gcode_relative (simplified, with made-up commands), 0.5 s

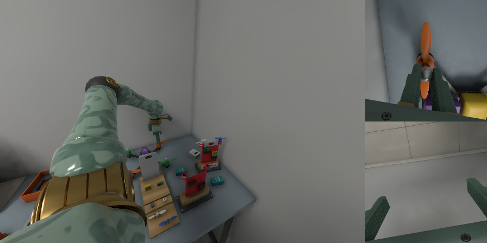R 398 -380 137, 0 0 -100, 0 100 0, 110. L 335 688 71, 0 0 -100, -28 -96 0, 15. Base. Head 60 26. Camera 156 79 504, 45 78 -44, 86 -50 0

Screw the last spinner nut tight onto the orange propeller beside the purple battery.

T2 G91 G1 X0.8 Y-0.3 Z-7.8 A0.2 B-0.1 C-27.5 S0.0
